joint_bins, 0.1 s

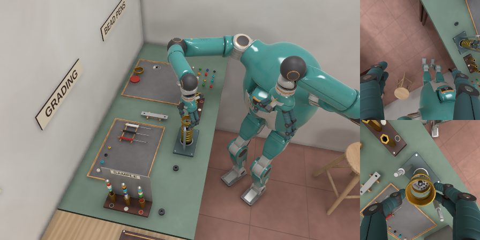R joints 99 60 -63 103 95 -97 -23, 487 -152 170, 0 0 -100, 2 100 0, 53, tips 0 -35 146, 12 35 147, -12 34 147. L joints 142 72 -80 87 -56 115 -36, 431 218 444, 0 0 -100, 0 -100 0, 126, tips 0 75 145, 12 -74 147, -12 -74 147. Torso joints 436. Base. Camera 1127 515 1222, -44 -49 -75, -76 65 2

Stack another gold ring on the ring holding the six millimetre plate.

128 128 128 128 128 128 128 76 128 128 128 128 128 128 128 128 128 128 128 128 128 128 128 128 255 128 128 128 128 128 128 128 128 128 128 128 128 128
